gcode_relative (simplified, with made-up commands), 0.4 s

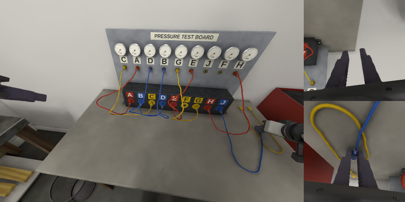R 412 -598 17, 55 -33 -77, 51 86 0, 14. L 442 370 264, 64 -1 -77, 0 100 0, 26. Base. Head -4 42. Camera 153 -5 486, 74 -5 -67, -7 -100 0

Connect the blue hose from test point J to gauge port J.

T1 G91 G1 X-6.9 Y3.9 Z38.2 A0.1 B-0.1 C1.9 S0.0
